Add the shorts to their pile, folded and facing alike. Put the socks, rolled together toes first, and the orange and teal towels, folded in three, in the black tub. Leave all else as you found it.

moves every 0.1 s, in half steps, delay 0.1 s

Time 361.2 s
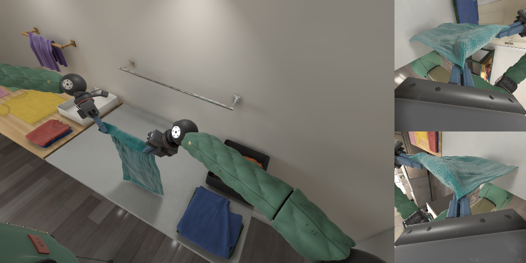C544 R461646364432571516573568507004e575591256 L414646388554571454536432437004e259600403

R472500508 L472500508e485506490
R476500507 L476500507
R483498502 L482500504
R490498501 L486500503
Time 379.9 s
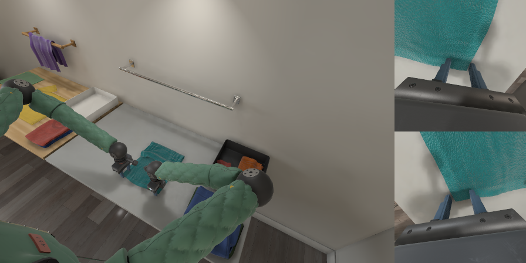C544 R466752378500600500545500589043e555629320 L413752404500600500454500411043e307632427

R500504497500500500494 L500502497501500501492
L500502497
R501502499 L500502497500500500500
hold
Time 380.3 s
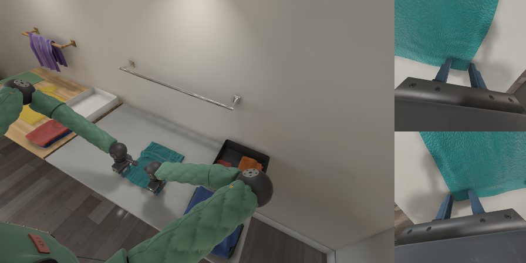C544 R466752378500600501545499589037e555629320 L413752404500600500454500411035e307633427

hold
hold
R500504497499500501490 L500502497499500501493
R500502497499500501490
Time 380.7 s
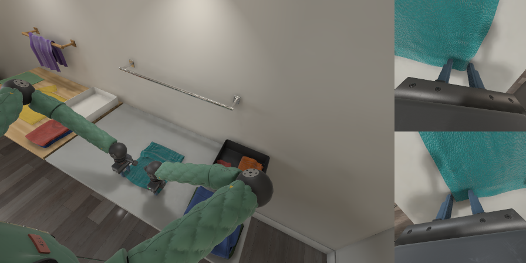C544 R466752378500600501545499589028e555629320 L413752404500600500454500411029e307633427

R499502496500500500503
L499502496500500500500
R500502497499500501495 L497502497500500500493
hold
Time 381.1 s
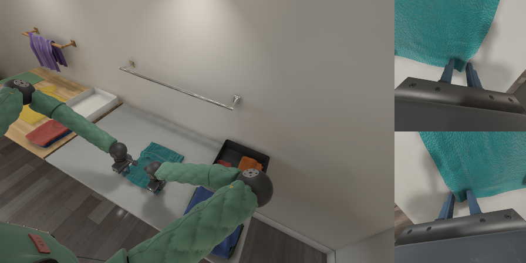C544 R466752378500600501545499589030e555629320 L413752404500600500454500411022e307633427

R500504497 L500502497
hold
R501502496499500499492 L500502497500500500493
hold
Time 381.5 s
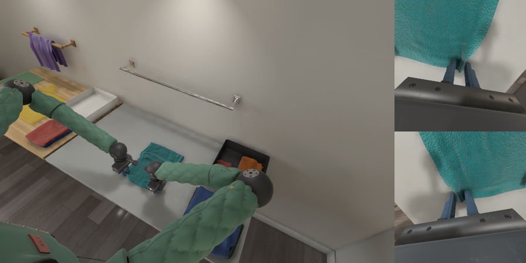C544 R466752378500600501546500589015e555629319 L413752404500600500454500411015e307633427

hold
hold
R499504496499500501494 L497502497499500501494
hold
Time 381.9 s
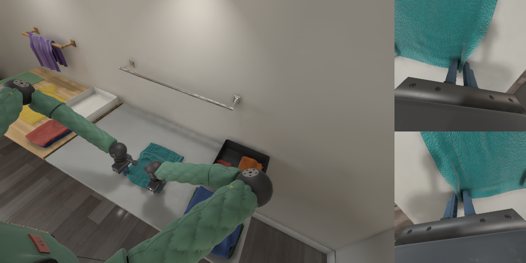C544 R466752378500600500545500589009e555629320 L413752404500600500454500411010e307633427

R500502497
R500502497500500500500
R500504497500500500495 L500502497501500501495
R501504496500500500495 L500502497501500501495
R501502496
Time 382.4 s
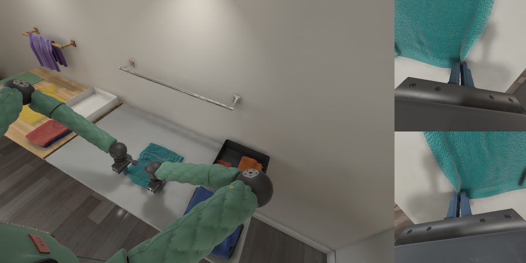C544 R466752378500600500545500589005e555629320 L413752404500600500454500411005e307633427

hold
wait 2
R501496499 L500496500
R501488501 L501488501
R506478506 L503478506
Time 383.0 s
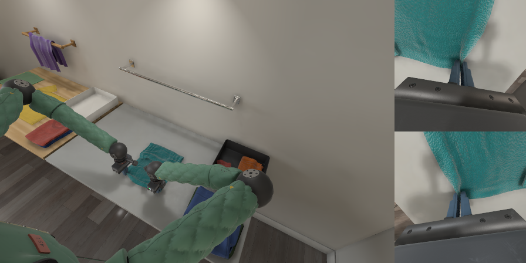C544 R466752378500600500545500589005e555629319 L413752404499600500454500411005e307633427

R505468509 L505468509499500499490
R508462511 L508462511
R510460516497502500500 L510458516
R512460521496502501500 L511460520499500501500
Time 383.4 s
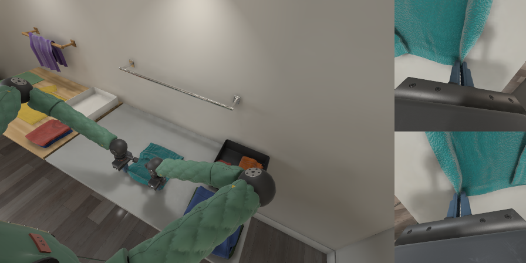C544 R467747380500600500545500589005e556626318 L414747406500600499454499411004e305630427

R514462526494500503500e496484504 L514462523497500503500e514480506
R516466529e496484504 L516466526494500503500e518482507
R516468529497500503500e496488504 L518466530494500503500
R516472529494500503500 L516470531494500503500e518492505
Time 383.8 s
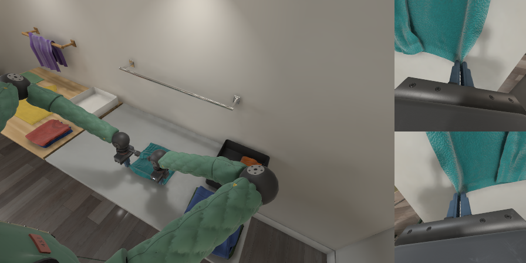C544 R470739385499600497546503589005e556621318 L416739411499600497454497411004e306625427

R516474531493500504500e496504507 L515474530494500503500
R516468534493500504500e496504507 L518470533493500504500
R518478530491500505500e491512511 L518478530491500505500e530498508
R519472534491500505500 L521470533491500505500
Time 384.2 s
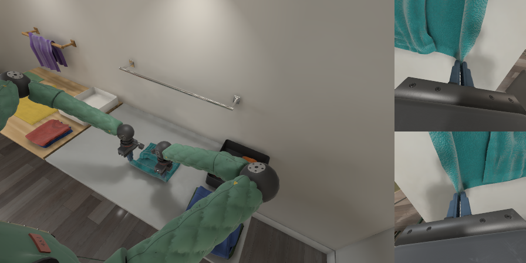C544 R473734392496600492546509589005e555619319 L420734418497600493454492411004e308623428

R519476534490500504500 L518474533491500505500
R518482533490500504500 L516482531491500505500
R516482534491500505500 L518480536491500505500
R518488533491500505500 L519486534490500504500
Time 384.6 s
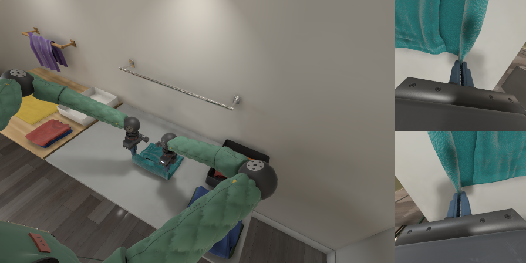C544 R477729400493599485545516588005e554619321 L424729425493599486455485412004e312621428

R518492533490500504500 L518492533490500504500
R519498534490500504500 L519498534490500504500
R519502534489500505500 L519502534490500507500
R519506534490500507500 L518508533490500507500
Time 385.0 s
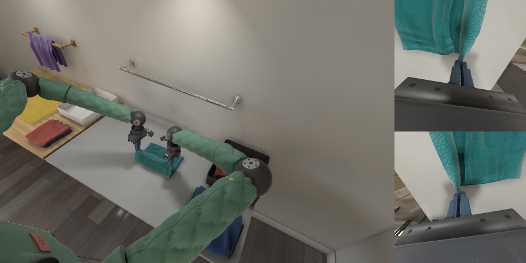C544 R481728408489597479545524586004e552621324 L427728433490597479455477414004e317623429

R519510534490500507500 L519510534490500507500e556526507
R521514533489500505500 L518512536489500505500e558526505
R518514536489500505500e465536539 L519512534489500505500
R518516533489500505500e461534543 L516516531489500505500
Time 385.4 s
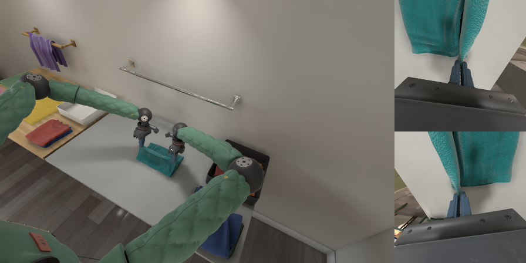C544 R484730414485595472543532584004e548626329 L431730440486595472456469415004e326626430

R518514533490500504500e462538539 L518514530489500505500
R516516531490500504500e458544543 L516516531489500508500
R518520530489500505500 L518518530489500508500
R516522529489500505500 L516522529490500507500
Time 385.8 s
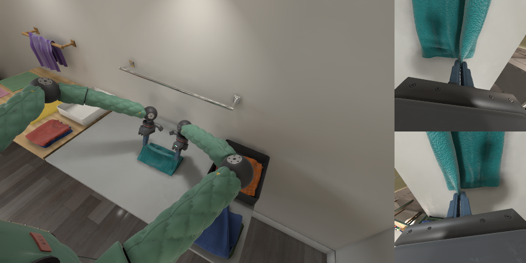C544 R488734423481591463542541581004e542631335 L435734448482591463458459419004e335630431

R515526527490500507500 L515526527489500505500
R512528524490500507500 L515526524489500505500
R512530521490500504500 L512530521491500505500
R511528517491500503500 L511526517493500504500
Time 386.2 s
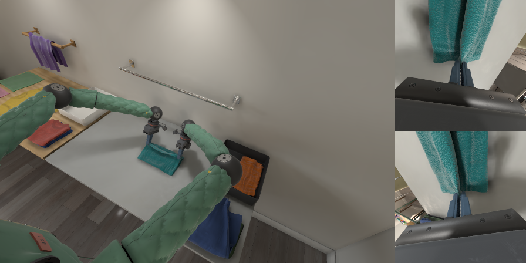C544 R491740429477587456540550577004e536639340 L438740455478587456460451423004e345637430

R508524514494500503500 L505526514494500503500
R504520507 L505520509497500503500
R503516503499500501500 L501516504497500503500
R503506500499500501500
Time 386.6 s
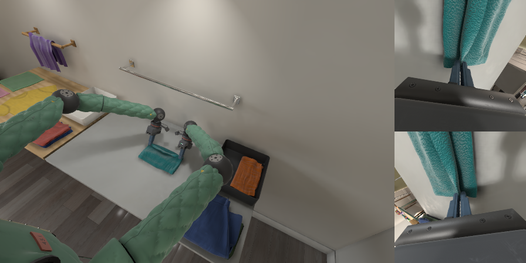C544 R493746433475584452539554575004e530645345 L440746458476584452461446425004e351643429

hold
L500496497
hold
hold
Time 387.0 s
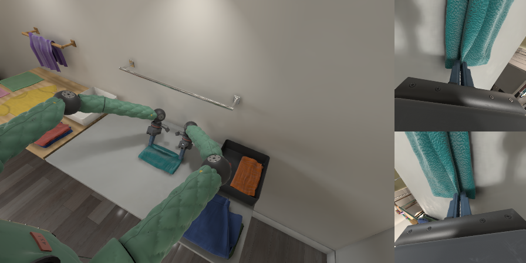C544 R493747433475584451538555574004e529647345 L440747458476584451462446425004e352644429

hold
R501496499501500499510 L501496499503500500510
R501492501506500497522 L503494500506500497522
R504490504510498493500 L503492503510502496500
R504492507513498493500 L504492507513502493517
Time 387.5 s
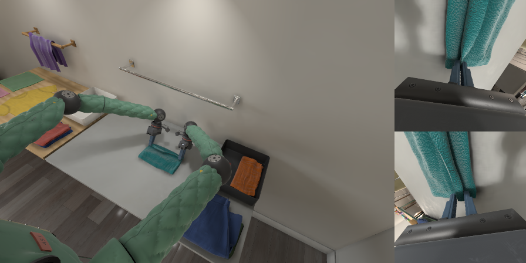C544 R494747433476585453539553575026e529646345 L441747459476585453461447424010e352644429

R507494513517500492500 L508494511516500493500
R511496517519500490500 L510498519519500490500
R514498523520500489500 L514500523520500489500
R514498523520500489504 L514498526520500489503
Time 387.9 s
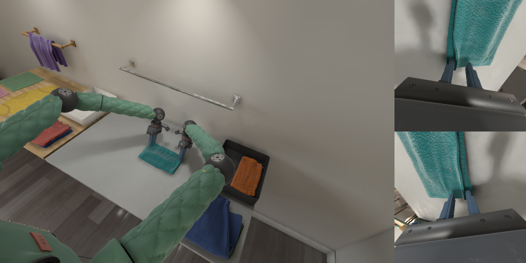C544 R495746436481591462541542581026e532642343 L442746461480591462458458420027e349641430

R515498524521500491500 L515496524520500489500
R515494524521500491500 L514494523520500489500
R512492524520500489500 L514492523521500491500
R511486523520500489503 L512488524521500491503
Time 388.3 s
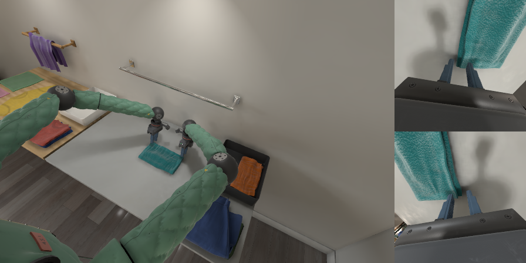C544 R498747442488596475544527586030e534639342 L445746467488596475455472415030e347638430

R508484517517500492500e491494508 L510484516517500492500e510496499
R505482509516500493506 L505482509514500492506e508492500
R500480500 L503480500e507500499
R496480490504500499506 L499480493504500499506e510504499
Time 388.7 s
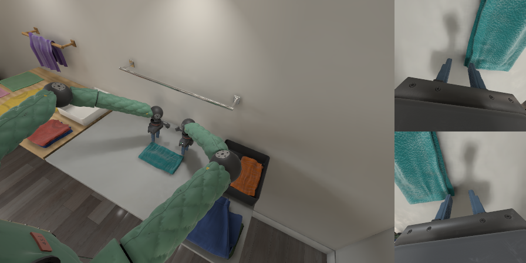C544 R500744446494599488545514588039e535634341 L447744471494599488454486412039e345634430

R490478484501500499500 L497478486
R488478479501500499504 L498476480501500499505
R485476476 L493474476
R484478474 L492476474
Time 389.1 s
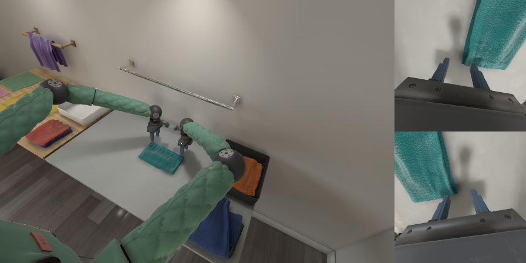C544 R498740443495599490545511589049e538630339 L447740469495599490454489412050e342631431

R485480476 L492482477
R489486480 L496486482
R495492489 L497492489
R497498494500500500503
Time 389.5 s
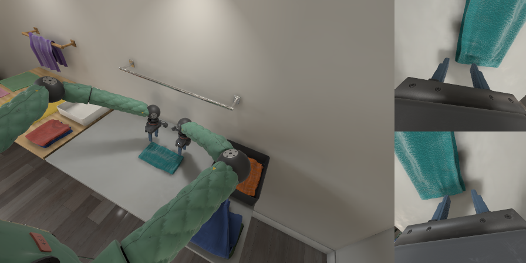C544 R495737439496599490545511589049e540627337 L445737465495599490454489412050e339628431

R500498497
hold
hold
hold
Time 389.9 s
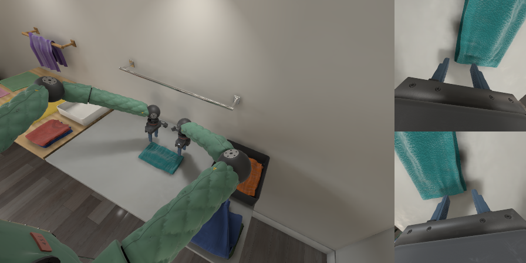C544 R495737439496599490545511589052e540627337 L445737464495599490454489412050e338628431

hold
R500502497 L500500497
R499508496499500501500 L499506496
R497516494497500503500 L499516493499498501500
R497522494497500503500 L497522491497498503500
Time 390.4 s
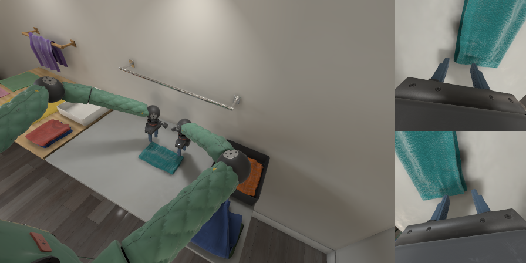C544 R495738438495599489545512588052e540628337 L445738464495599490454489412050e338628431

R497528494497500503500 L497528491496500504500
R499530493496500501500 L497530491494500503500
R497530491 L497530491
R499526493499500501500 L497524494
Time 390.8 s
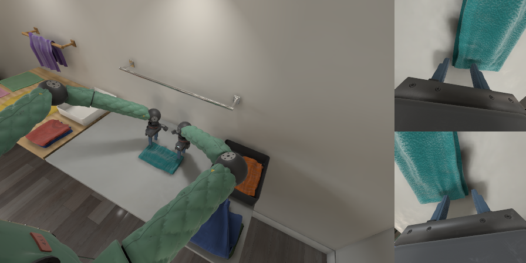C544 R494744438493599487545515588052e539632338 L445744463493599487455485412050e340633431

R499518496 L499518496
R499512496 L499512496
hold
hold
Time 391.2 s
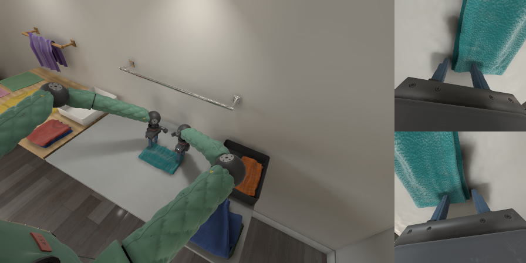C544 R494749437493599486545516588052e538635338 L444749462493599486455485412050e341635430

R501496499
hold
L500498497
R500500497 L500500497
R500502497 L500502497
R499504496 L500502497
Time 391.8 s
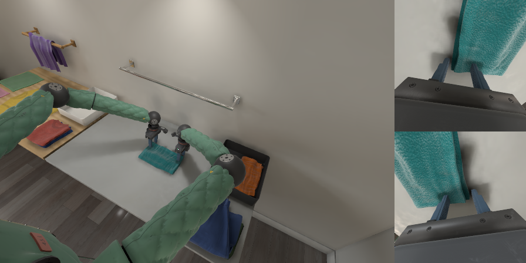C544 R494749437493599486545516588052e538636338 L444749462493599486455485412050e341636430

R499504496 L499504496
R500504497 L499504496
R500504497 L499504496
R500504497 L500504497
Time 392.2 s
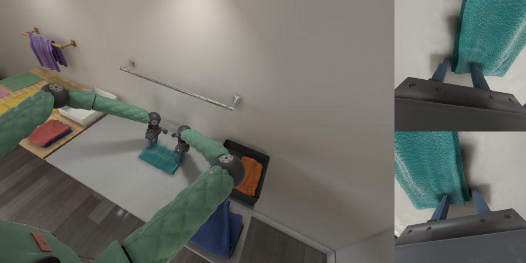C544 R494751437493599486545516588052e538637338 L444751462493599486455485412050e341637430

R500504497500500500492 L500504497501500501494
hold
hold
R500500497501500499497 L499500499
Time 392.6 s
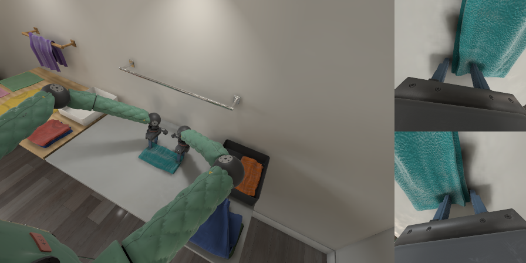C544 R494751437493599486545516588045e538637338 L444751462492599487455485412049e342637430

R500502497 L499502499500500500497
R500502497
R500502497500500500494 L499502499501500499494
R500502497
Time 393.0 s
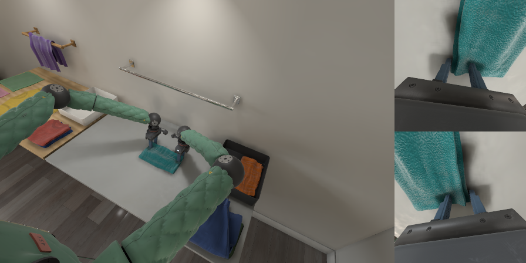C544 R494752437493599486545516588042e538637339 L444752462492599486455484412042e342637430

R500504497
L499504499
R500502497501500499492 L499504499500500500492
hold
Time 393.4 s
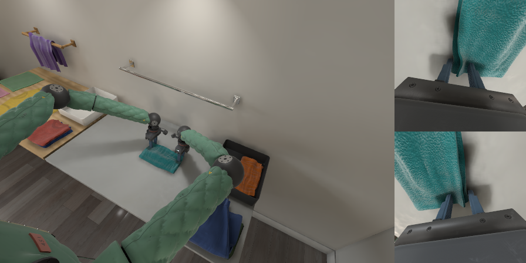C544 R494752437493599486545516588029e538638339 L444752462493599486455485412030e342637430

R500504497501500499492 L500504500501500499492
hold
R501504499501500499492 L499504499501500501492
L499504499501500501500
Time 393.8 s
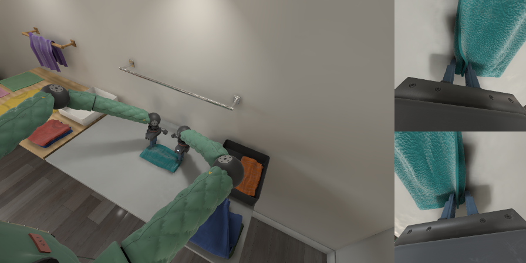C544 R494751437493599486545516588017e538637339 L444751462493599486455484412017e342638430

R501504499501500501492 L499506499501500499491
R500504497501500501492 L499504499501500499491
R500506497501500499494 L499504499501500501493
R500504497501500499494 L499504499501500501493
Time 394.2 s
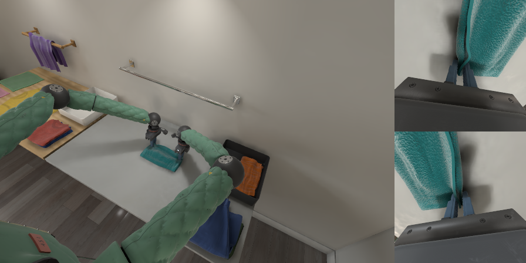C544 R494751437492599486545516588012e538638338 L444751462493599486455485412014e342638430

R499504496501500499494 L499504499501500499493
R499506496501500499495
R500506497500500500495
R500506497500500500495
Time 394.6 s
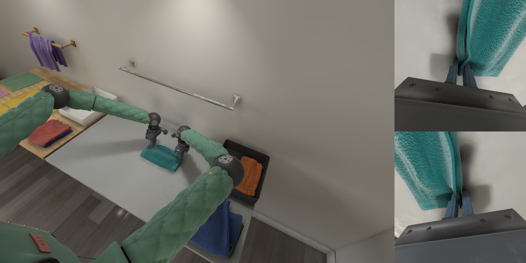C544 R494751437493599487545515588010e538637338 L444751462493599486455485412013e342637430

hold
hold
R500498494501500499500 L497498497
R499490493 L496490496
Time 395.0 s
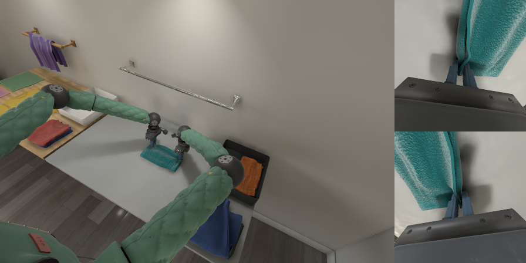C544 R494751437492599486545516588010e538637339 L444751462493599486455485412013e342637430

R497480491503500497500 L494478494503500500500
R496468490503500497500 L495466491504500499500
R495456486506500497500 L495456489504500499500
R495450483506500497500 L495450486504500499500
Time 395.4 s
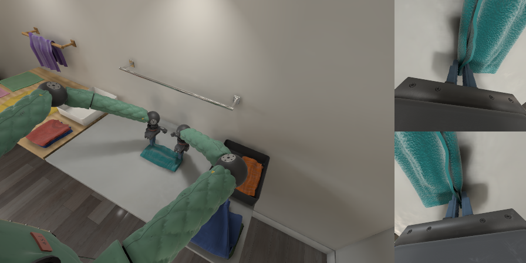C544 R493747436494599488546513588008e540634337 L443747461494599488455487412012e339635431

R492450480 L492450483504500499500
R491454479503500497500 L490450481
R489456477 L491456479501500499500
R489456477504498499500 L489456477504500499500
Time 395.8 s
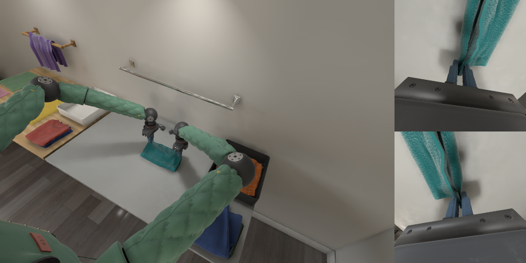C544 R492737432496600491546509588008e543627334 L442737458495599491455489411012e334628431

R488456476504498499500e506478494 L488456476504500499500e492478497
R488454476504500499500 L488454473504502499500
R486454474 L491454476
R489454477503500497500 L489456477503500497500
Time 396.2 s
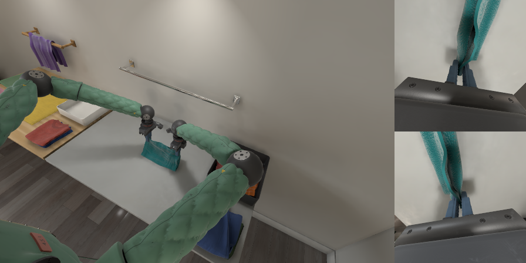C544 R489730428497600494546507589008e546620330 L440729454496600494455492411012e328622430

R492454480 L492454480
R495452483504500499500 L492452483504500499500
R493452484 L495450486
R493452484 L495450486
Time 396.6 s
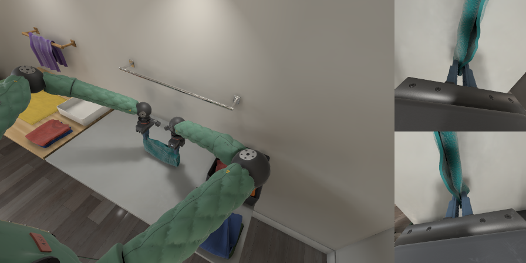C544 R487719424498600496546504589008e549614326 L438719450498600496455496411012e323617430

R495452486501500499500 L495450486501500499500
R495450486e497480500 L495450486e501480499
R495448489501500499500e496480501 L495450489
R495448489e497482500 L495448489503500500500
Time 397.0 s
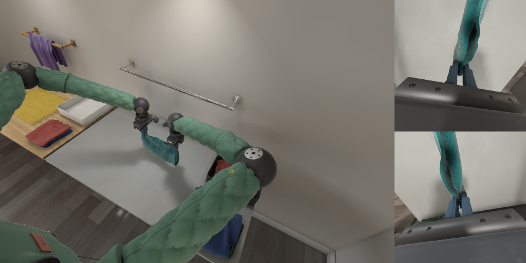C544 R486709422499600497546503589008e550608323 L437709447498600497455497411012e320611429

R495450489503500500500e499488499 L495450489
R496446490e499482496 L497448489
R496448490501498499500 L499448490501500499500
R497448491503498497500 L497450491
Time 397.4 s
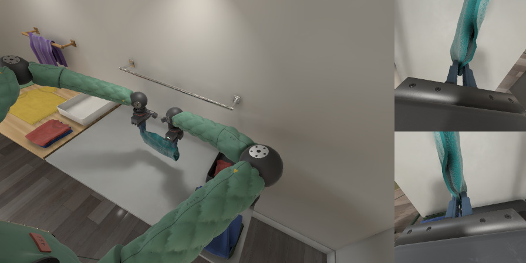C544 R485700420499600499546502589008e551602321 L436699446499600498455498411012e317605428

R499452493 L497450494
R499458493 L497456494503502500500
R499468496 L500466494
R499476496 L501476496
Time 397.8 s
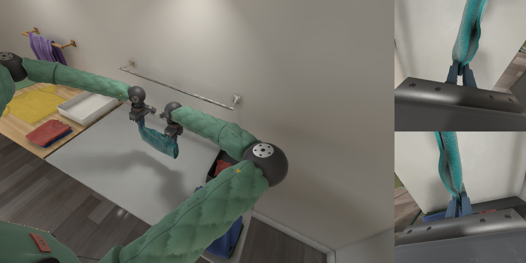C544 R485691419501600500545500589008e552597318 L435691445499600499455499411012e314602426

hold
R500494497503500500500 L500494497
hold
hold
